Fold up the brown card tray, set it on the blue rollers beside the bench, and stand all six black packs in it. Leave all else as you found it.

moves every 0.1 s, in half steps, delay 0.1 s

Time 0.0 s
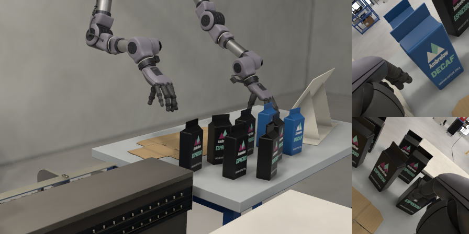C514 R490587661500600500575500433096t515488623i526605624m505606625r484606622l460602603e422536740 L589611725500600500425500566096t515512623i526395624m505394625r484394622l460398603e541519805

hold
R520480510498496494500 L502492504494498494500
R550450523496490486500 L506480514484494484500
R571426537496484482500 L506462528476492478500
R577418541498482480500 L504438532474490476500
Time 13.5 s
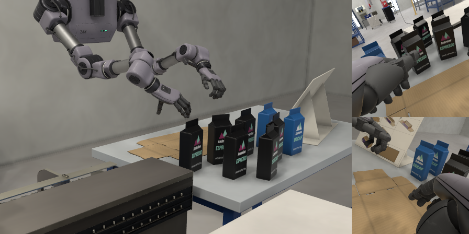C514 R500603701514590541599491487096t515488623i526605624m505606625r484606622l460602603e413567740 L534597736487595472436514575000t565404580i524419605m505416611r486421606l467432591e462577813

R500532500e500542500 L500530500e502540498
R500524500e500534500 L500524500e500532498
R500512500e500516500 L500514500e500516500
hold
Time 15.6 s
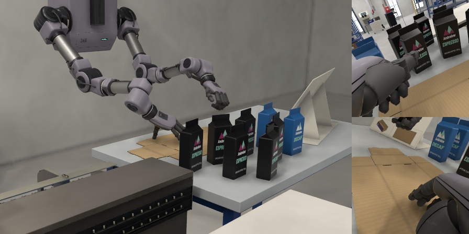C514 R495629708510591541600491496096t516488623i526605624m505606625r484608621l460602603e409583744 L539608728489594467436519574000t564404580i523439592m505437597r488441592l470446579e466583811

R437516553502498498500 L508508490496498498500
R437512553t500499500r501493502 L506510490
R439512553504498502500 L506508488498500498500
R439512553504496502500r501494502 L506508488496500498500
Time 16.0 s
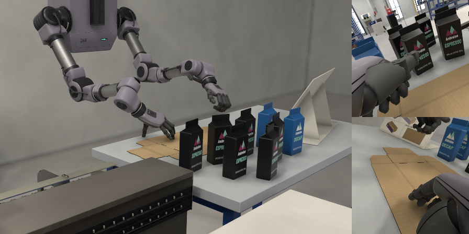C514 R483630717510591540599490497096t514488623i526605624m505606625r484610621l460602603e399594755 L541610726490593465435521573000t565405580i523438592m505437597r488441592l470447579e468581811

R441510549504496500500r501492502 L506510490
R456500533504498490500 L508508490
R476492516502498482500t501500500r501490503 L510508488498498500500
R490490508500492480500r501492502 L510506488496498498500
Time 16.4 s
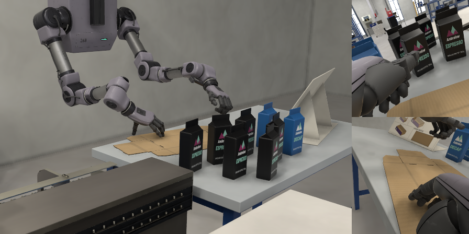C514 R473630726513590541599486499096t514488623i526605624m505606625r484608621l460602603e389601763 L543611723491593463436522573000t565405580i523438592m505437597r488441592l470447579e470579809

R496494508498484484500r500501500 L508508490496500498500
R496500510496482486500r500504499 L506504492
R496500510496480486500r500505499
R496500510494480486500
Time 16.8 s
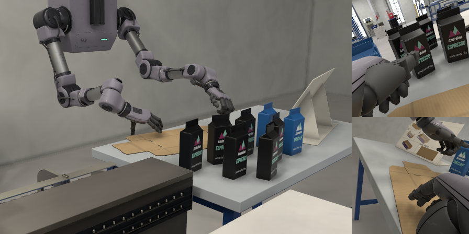C514 R472629728521589541596474508096t515488623i526605624m505606625r484604622l460602603e384603762 L544613721491592461435524572000t565405580i523438592m505437597r488441592l470447579e471577809

R496500508494482486500
R498500506498488490500
hold
R500500500500500500500
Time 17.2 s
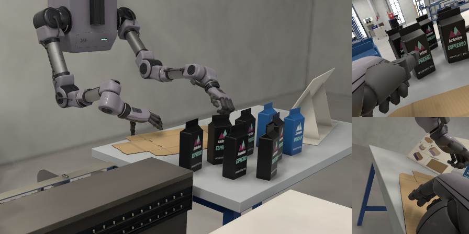C514 R471629730524588540592466521096t515488623i526605624m505606625r484606622l460602603e383603760 L544613721492592461435525572000t565405580i523438592m505437597r488441592l470447579e471577809

hold
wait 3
R502500500
hold
hold
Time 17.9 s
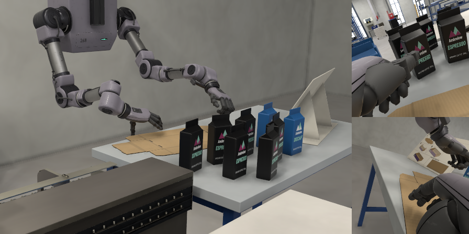C514 R471629730524588540591466521096t515488623i526605624m505606625r484606622l460602603e383603760 L544613721492592461435525572000t565405580i523438592m505437597r488441592l470447579e471577809

hold
Lt502502502i500500504m500500501
Lt511520513i500494518m500498504r500499504l500500501
Lt506551532i501478531m500485519r500491516l500497511
Lt479578541i503462526m500472524r498473526l497482525
Lt443584530i503467512m500465520r497459523l492461524
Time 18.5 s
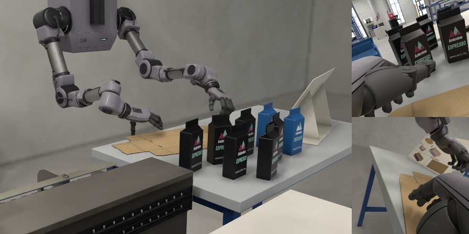C514 R472629730524588540592466521096t515488623i526605624m505606625r484606622l460602603e383603760 L544613721492592461435525572000t575438603i523423620m505428611r487436604l470445588e471577809

Lt450559512r497463511l491457509
Lt467531499i501493499m500488502
Lt487511497m500493501
hold
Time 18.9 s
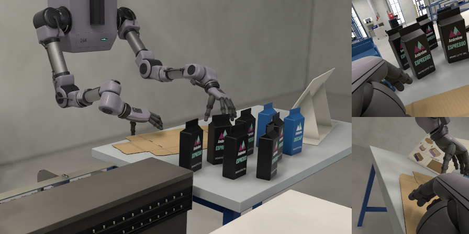C514 R472629730524588540592466521096t515488623i526605624m505606625r484606622l460602603e383603760 L544613721492592461435525572096t519510624i526396625m505398625r484394622l461400604e471577809

Lm500497500l500499500
R504472498500502500500 L494506508500506506500
R508426492500504500500 L482514518500518512500
R526418472500516502500 L474520524500526516500
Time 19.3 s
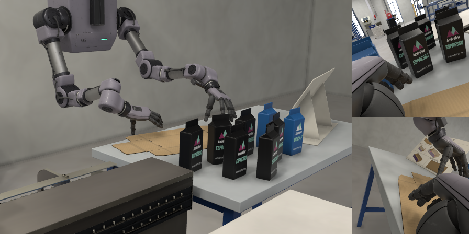C514 R472625729524588540592466520096t515488623i526605624m505606625r484606622l460602603e384603760 L543614722488592462437523574096t515512623i526396625m505393625r484394621l460398603e472577809

R549442443500530504500 L472522524500530518500
R565474425502540506500 L472522524500530520500
R573488417500544506500 L472522524500530520500
R573494415498548506500 L474538522500526516500
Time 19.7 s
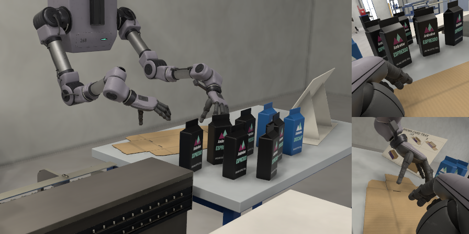C514 R482614717530589535595469499096t515488623i526605624m505606625r484606622l460602603e391599756 L537618727469589467451515586096t515512623i526396625m505393625r484394621l460398603e476577813

R575496415498548506500 L482560518500520512500
R575496415498548506500 L488562510500512508500
R575494415498548506500 L496544504
R575494415498548506500 L500524500
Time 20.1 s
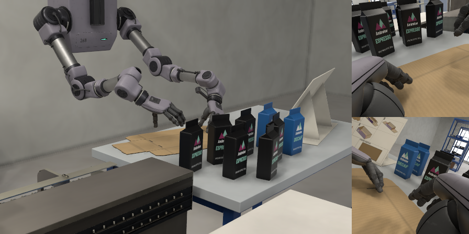C514 R498613699535590524591473468096t515488623i526605624m505606625r484606622l460602603e403591752 L533629730458586471462512592096t515512623i526396625m505393625r484394621l460398603e482573814

R575496415498548506500
R555498437498536504500
R526498470496518502500 Lt497497501r500500501
R502504496496506500500 Lt496497501
